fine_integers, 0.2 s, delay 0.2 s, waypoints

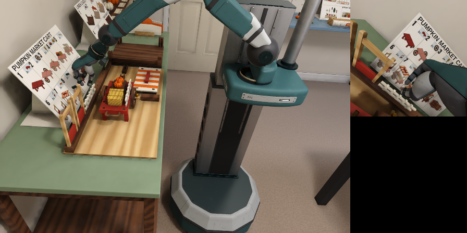R 54 -679 936, -3 0 -100, 0 -100 0, 4, tips 15 33 124, 16 61 125, 7 44 74. Base. Camera 922 -334 1501, -77 3 -63, -2 100 8
5408,-67904,93630,-31399,14,405,362,1464,3349,12403,1566,6055,12539,661,4367,7363,0,0,0

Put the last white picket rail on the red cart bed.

5181,-67934,93671,-31440,89,445,397,1486,3484,12407,1514,5998,12536,659,4368,7375,-4602,-18,93
